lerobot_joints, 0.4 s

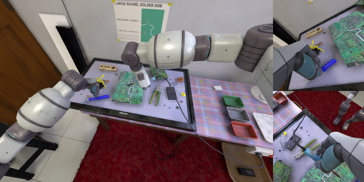R joints 118 25 -103 100 78 -91 -107, 727 -64 800, 64 -18 -74, -76 -21 -61, 13, tips 19 42 153, 30 75 154, 6 75 155. L joints 51 44 -28 113 29 -79 41, 693 283 704, -8 -1 -100, -99 -8 9, 2, tips 22 -46 153, 30 -68 155, 6 -69 154. Torso joints 372. Base. Head 0 52. Camera 230 0 1315, 62 0 -78, 0 -100 0
{"right_j1.pos": 118.4, "right_j2.pos": 25.2, "right_j3.pos": -103.3, "right_j4.pos": 99.6, "right_j5.pos": 77.5, "right_j6.pos": -90.7, "right_j7.pos": -106.6, "right_grip.pos": 11, "right_thumb_x.pos": 19.4, "right_thumb_y.pos": 42.0, "right_thumb_z.pos": 152.5, "right_index_x.pos": 30.1, "right_index_y.pos": 74.6, "right_index_z.pos": 154.0, "right_middle_x.pos": 5.7, "right_middle_y.pos": 75.4, "right_middle_z.pos": 154.7, "left_j1.pos": 50.9, "left_j2.pos": 44.4, "left_j3.pos": -27.8, "left_j4.pos": 112.6, "left_j5.pos": 28.9, "left_j6.pos": -79.3, "left_j7.pos": 40.7, "left_grip.pos": 2, "left_thumb_x.pos": 21.7, "left_thumb_y.pos": -45.9, "left_thumb_z.pos": 153.1, "left_index_x.pos": 29.9, "left_index_y.pos": -68.4, "left_index_z.pos": 154.7, "left_middle_x.pos": 5.6, "left_middle_y.pos": -68.5, "left_middle_z.pos": 154.4, "t1.pos": 371.9, "forward.pos": 0.0, "left.pos": 0.0, "turn_left.pos": 0.0, "pan.pos": -0.1, "tilt.pos": 51.7}

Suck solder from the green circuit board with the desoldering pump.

{"right_j1.pos": 118.4, "right_j2.pos": 25.2, "right_j3.pos": -103.3, "right_j4.pos": 99.7, "right_j5.pos": 77.5, "right_j6.pos": -90.7, "right_j7.pos": -106.7, "right_grip.pos": 0, "right_thumb_x.pos": 20.3, "right_thumb_y.pos": 70.8, "right_thumb_z.pos": 140.7, "right_index_x.pos": 29.7, "right_index_y.pos": 54.9, "right_index_z.pos": 146.0, "right_middle_x.pos": 6.8, "right_middle_y.pos": 65.4, "right_middle_z.pos": 150.4, "left_j1.pos": 55.0, "left_j2.pos": 42.2, "left_j3.pos": -28.9, "left_j4.pos": 105.8, "left_j5.pos": 31.3, "left_j6.pos": -79.8, "left_j7.pos": 37.1, "left_grip.pos": 30, "left_thumb_x.pos": 21.6, "left_thumb_y.pos": -29.1, "left_thumb_z.pos": 153.1, "left_index_x.pos": 29.9, "left_index_y.pos": -86.9, "left_index_z.pos": 154.7, "left_middle_x.pos": 5.5, "left_middle_y.pos": -86.7, "left_middle_z.pos": 154.3, "t1.pos": 371.9, "forward.pos": 0.1, "left.pos": 0.0, "turn_left.pos": 0.0, "pan.pos": -0.1, "tilt.pos": 51.7}
